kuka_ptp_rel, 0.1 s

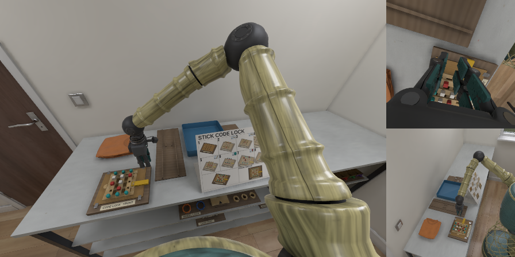R joints 125 9 51 109 -59 -52 -9, 622 101 958, -1 1 -100, -100 8 1, 22. Torso joints 636. Base. Camera 134 -23 1500, 77 -21 -60, -27 -96 0

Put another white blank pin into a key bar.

PTP_REL {A1 0.31, A2 2.15, A3 -1.03, A4 0.64, A5 -0.46, A6 -0.18, A7 -1.60}
SET_torso({t1 -0.9})
